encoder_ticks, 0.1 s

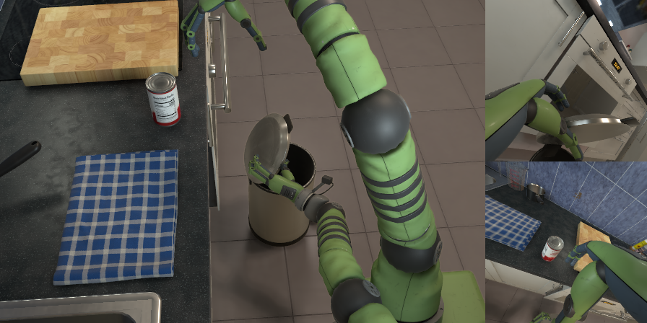R joints -53 32 -133 69 -132 -95 127, 414 -536 952, -10 5 -99, 98 -17 -11, 118, tips 16 -27 141, 23 111 144, 6 110 144. L joints -65 113 39 39 12 -61 12, 304 -681 422, 19 -96 -22, -93 -11 -35, 81, tips 15 7 143, 23 -89 144, 6 -89 144. Torso joints 15. Camera 427 351 1624, -2 -65 -76, -100 7 -2
1448,2409,539,2836,543,973,3496,118,16,-27,141,23,111,144,6,110,144,1307,3336,2488,2496,2180,1348,2182,81,15,7,143,23,-89,144,6,-89,144,15

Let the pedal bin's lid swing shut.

1448,2409,539,2836,543,973,3496,118,16,-27,141,23,110,144,6,111,144,1308,3336,2488,2496,2181,1349,2182,80,15,8,143,23,-89,144,6,-89,144,15
